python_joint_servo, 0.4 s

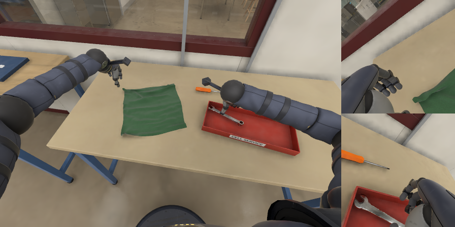R joints 49 56 -63 113 28 -98 97, 519 -330 66, 3 -3 -100, 66 -75 4, 30, tips 16 17 108, 16 80 113, 6 44 74, -10 40 66, -21 39 60. L joints 78 19 -86 50 59 -49 36, 764 151 83, 3 0 -100, -100 8 -3, 42, tips 15 -18 124, 21 -75 126, 4 -75 125, -12 -75 122, -28 -77 109. Torso joints 682. Base. Camera 124 -12 586, 61 -10 -79, -16 -99 0
right.servo_j([0.855, 0.973, -1.092, 1.977, 0.488, -1.702, 1.698])
right.gripper.move(0.030)
right.move_thumb(0.016, 0.017, 0.108)
right.move_index(0.016, 0.080, 0.113)
right.move_middle(0.006, 0.044, 0.074)
right.move_ring(-0.010, 0.040, 0.066)
right.move_little(-0.021, 0.039, 0.060)
left.servo_j([1.362, 0.339, -1.507, 0.879, 1.037, -0.854, 0.624])
left.gripper.move(0.042)
left.move_thumb(0.015, -0.018, 0.124)
left.move_index(0.021, -0.075, 0.126)
left.move_middle(0.004, -0.075, 0.125)
left.move_ring(-0.012, -0.075, 0.122)
left.move_little(-0.028, -0.077, 0.109)
torso.move(0.682)
base.move(0.000, 0.000, 0.000)

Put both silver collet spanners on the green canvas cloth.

right.servo_j([0.838, 0.965, -1.102, 1.952, 0.467, -1.667, 1.693])
right.gripper.move(0.019)
right.move_thumb(0.017, 0.024, 0.106)
right.move_index(0.017, 0.070, 0.108)
right.move_middle(0.006, 0.043, 0.075)
right.move_little(-0.021, 0.039, 0.059)
left.move_little(-0.027, -0.078, 0.109)
